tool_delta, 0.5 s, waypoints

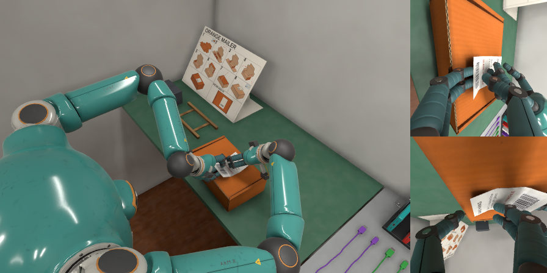R 138 743 656, -38 74 56, -84 -3 -54, 52, tips 0 -35 145, 12 34 147, -12 34 147. L 64 742 604, 50 69 52, 61 -71 35, 11, tips 0 14 145, 12 -15 147, -12 -13 146. Base. Camera 840, 2 70 71, 100 -2 0

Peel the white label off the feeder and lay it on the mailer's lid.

R509500512502501499501t500499501i500499502m500500500 L503505487500500500514t500506500i500494500m500488500 B500500500
